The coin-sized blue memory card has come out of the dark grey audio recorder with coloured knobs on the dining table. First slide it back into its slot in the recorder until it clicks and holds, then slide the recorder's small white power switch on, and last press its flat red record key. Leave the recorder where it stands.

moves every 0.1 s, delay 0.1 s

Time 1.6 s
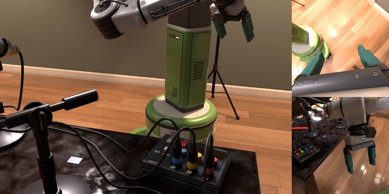C525 R572553481544586526562493422094e471535467

hold
R498502496498500500500
R496505491496500501495
R491510480492500502500
R485517467487500503491
R478522456482500504500
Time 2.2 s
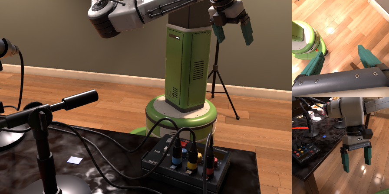C525 R570556475542589519562487423094e469535467

R472525449479500505486
R466525446479499506500e470496498
R462524446480499507483e470498500
R459522449481498508500
R457520451481498509488
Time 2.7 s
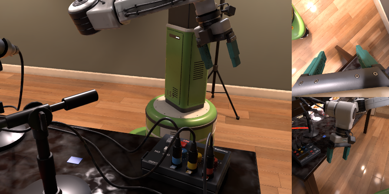C525 R551570446531594484567466433077e452532465

R454518453482497510500
R451517456484497511497e469494503
R448515458485497511500e468495505
R446514460486496512496e468494506
R444512463487496512500
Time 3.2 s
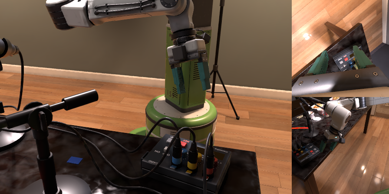C525 R525579423515590458577463449065e435528467

R442511466488496513497
R440509469489495513500
R439508471490495514496e468491511
R437507475491496514500
R437506478491496515497
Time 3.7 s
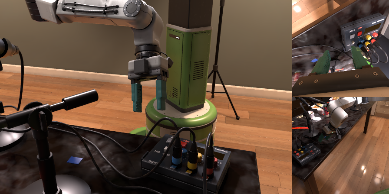C525 R493584407499582442589474462058e418523473

R435504481492495515500
R435504483494495515500
R439505486495496514500e474490515
R446508487496496513497e479496514
R457513488498497510500
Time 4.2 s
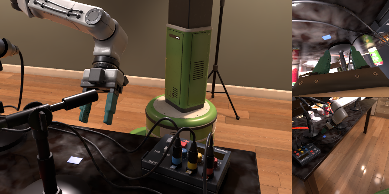C525 R464587399485573434595493471052e406517479

R469519487499498506500
R483522487499499503500
R491523488
R498519491
R499513494
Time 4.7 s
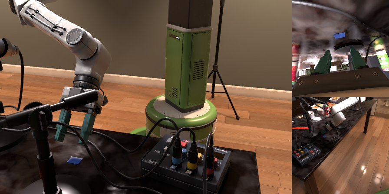C525 R452598392481571432596500474052e405522481

R500506497
hold
R500500500
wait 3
R500502499
R501504499
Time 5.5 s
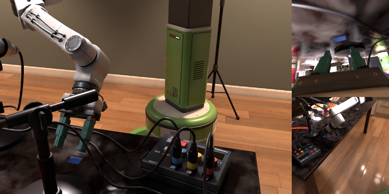C525 R452600391481571432596500474052e406523481

R501505500
R500504500
R500505499
R501505499500501500497
R501505499500501500497
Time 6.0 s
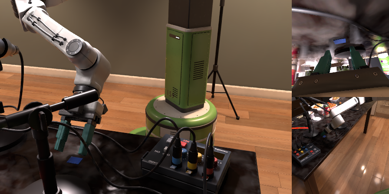C525 R452602390481571432596500473052e407525480

R501505500
R500505500
R500505500
R500505500
R501505500
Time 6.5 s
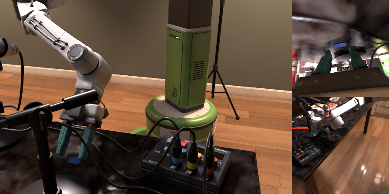C525 R452605390481571432596500473049e408527480

R500504500
R500503500
R500503500
R501503500
R500500500
